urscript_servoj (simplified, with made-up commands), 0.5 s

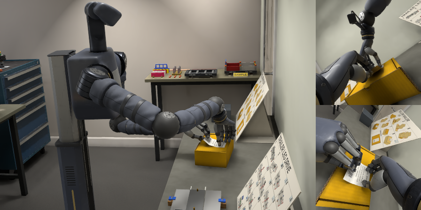R joints 65 27 -77 87 74 -53 -11, 557 -4 84, 1 0 -100, 40 92 0, 30, tips 15 23 124, 21 69 125, 4 69 125, -12 70 122, -27 72 109. L joints -6 11 -40 113 111 33 -113, 489 11 100, 80 -14 -59, -57 14 -81, 3, tips 16 -38 124, 22 -56 125, 5 -57 125, -12 -53 120, -27 -53 109. Torso joints 713. Base. Camera 447 -1646 736, -9 96 -28, 100 8 -6
right: servoj([1.1282, 0.4671, -1.3401, 1.5122, 1.2919, -0.9291, -0.2001])
right: rq_move(174)
right: set_thumb([0.015, 0.023, 0.124])
right: set_index([0.021, 0.069, 0.125])
right: set_middle([0.004, 0.069, 0.125])
right: set_ring([-0.012, 0.070, 0.122])
right: set_little([-0.027, 0.072, 0.109])
left: servoj([-0.1077, 0.1837, -0.7048, 1.9784, 1.9454, 0.5690, -1.9733])
left: rq_move(246)
left: set_thumb([0.016, -0.038, 0.124])
left: set_index([0.022, -0.056, 0.125])
left: set_middle([0.005, -0.057, 0.125])
left: set_ring([-0.012, -0.053, 0.120])
left: set_little([-0.027, -0.053, 0.109])
set_torso([0.713])
set_base([0.000, 0.000, 0.0000])

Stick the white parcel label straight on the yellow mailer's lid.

right: servoj([1.1182, 0.4649, -1.3434, 1.5010, 1.2935, -0.9206, -0.2103])
right: rq_move(175)
right: set_thumb([0.016, 0.025, 0.124])
right: set_index([0.021, 0.070, 0.126])
right: set_middle([0.004, 0.070, 0.125])
right: set_ring([-0.013, 0.071, 0.122])
right: set_little([-0.028, 0.072, 0.109])
left: servoj([0.0902, 0.2243, -0.7872, 2.0715, 2.5600, 0.9724, -2.4047])
left: rq_move(198)
left: set_thumb([0.015, -0.025, 0.124])
left: set_index([0.021, -0.062, 0.125])
left: set_middle([0.005, -0.062, 0.125])
left: set_ring([-0.012, -0.062, 0.121])
left: set_little([-0.028, -0.065, 0.109])
set_base([0.000, 0.000, 0.0003])
